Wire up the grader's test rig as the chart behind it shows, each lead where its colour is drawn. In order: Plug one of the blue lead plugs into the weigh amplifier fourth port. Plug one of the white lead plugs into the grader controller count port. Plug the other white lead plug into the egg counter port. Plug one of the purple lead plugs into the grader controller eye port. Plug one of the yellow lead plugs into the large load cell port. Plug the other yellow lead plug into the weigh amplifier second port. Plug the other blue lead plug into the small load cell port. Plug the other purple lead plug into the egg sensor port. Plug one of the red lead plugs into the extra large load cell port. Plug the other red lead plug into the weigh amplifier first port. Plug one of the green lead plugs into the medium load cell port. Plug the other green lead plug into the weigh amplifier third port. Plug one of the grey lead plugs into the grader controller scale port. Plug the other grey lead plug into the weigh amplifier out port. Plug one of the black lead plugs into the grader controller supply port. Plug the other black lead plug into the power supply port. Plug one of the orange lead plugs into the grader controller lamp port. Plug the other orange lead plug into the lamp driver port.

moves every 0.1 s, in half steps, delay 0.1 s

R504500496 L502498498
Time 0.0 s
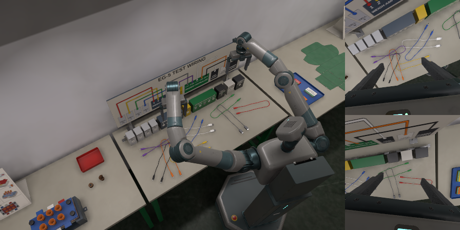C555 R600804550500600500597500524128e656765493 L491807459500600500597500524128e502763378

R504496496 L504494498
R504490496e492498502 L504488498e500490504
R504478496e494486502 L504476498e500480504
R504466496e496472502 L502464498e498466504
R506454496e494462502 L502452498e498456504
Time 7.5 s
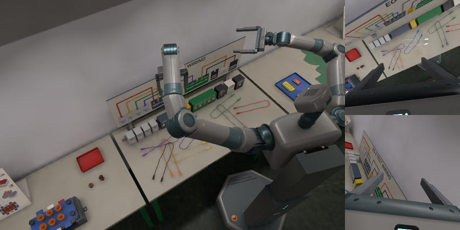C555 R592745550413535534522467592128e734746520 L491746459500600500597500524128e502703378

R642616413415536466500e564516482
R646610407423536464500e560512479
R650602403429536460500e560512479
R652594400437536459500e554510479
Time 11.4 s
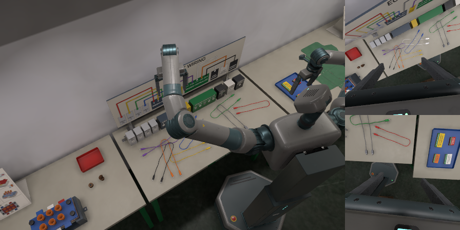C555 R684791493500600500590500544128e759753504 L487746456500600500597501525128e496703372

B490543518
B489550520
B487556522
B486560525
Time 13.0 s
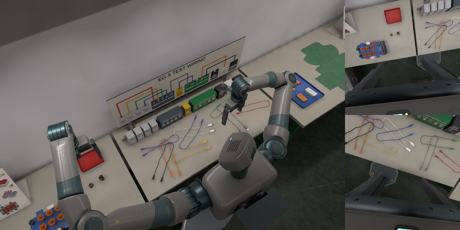C555 R570791442500600500574499567128e641753474 L390747352500600500586500551128e423703276

B495523509
B497514506
hold
hold
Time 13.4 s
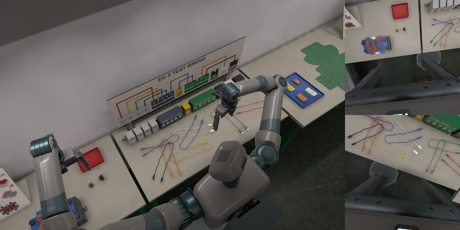C555 R561791436500600500572499569128e633753471 L383747341500600500585500553128e419703268

hold
hold
hold
R498500498500502500495 L498500494
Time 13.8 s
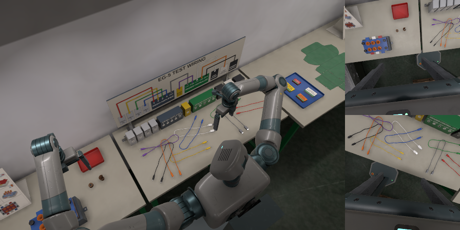C555 R562791437500600500572500569128e633753471 L384746343500600500585500553128e419703268

R496516510500508500500e512500496
R491534528500516500491e518500494
R485558550500526500500e524502493
R478578566500534500491e520514494
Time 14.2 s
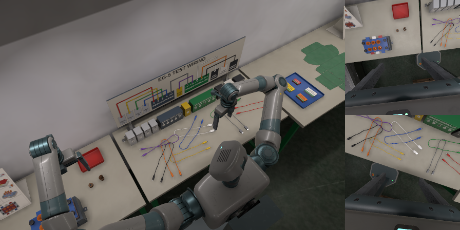C555 R560794439501600500576500565114e635753470 L383746342500600500585500553128e419703268

R474590575502538500500e514534500
R472598579502542502490
R470600581502544502500
R470602581502544502491
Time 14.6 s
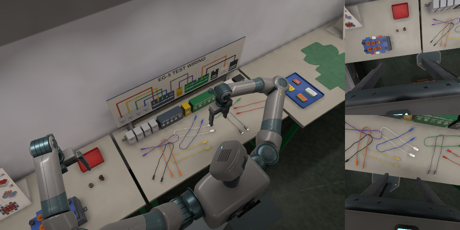C555 R555809452501600500588500547095e636759470 L383746342500600500585500553128e419703268

R470602583502544500500
R470602583502544500490
R470602583502544500500
R468602583502544502491
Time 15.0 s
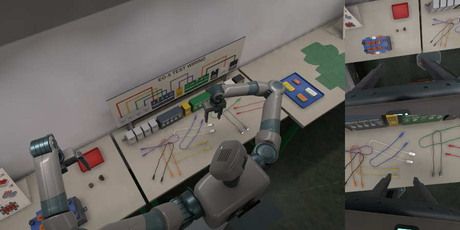C555 R550826465501600499597499524076e634768472 L384746342500600500585500553128e419703268

R468602583502544502500
R468602583502546502490e466544507
R468602581502546500500
R470602579502544500492
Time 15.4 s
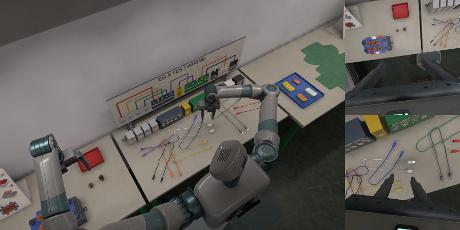C555 R545843479501600499600499499057e628776473 L384746342500600500585500553128e419703268

R474602569504542500500
R481600556504540502495
R487588536502534502500
R493570522502528502500
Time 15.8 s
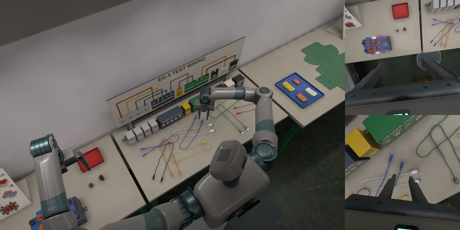C555 R541859490501600499597499475044e623784473 L383746342500600500585500553128e419703268

R496542510
R500520502 L504498498
hold
hold
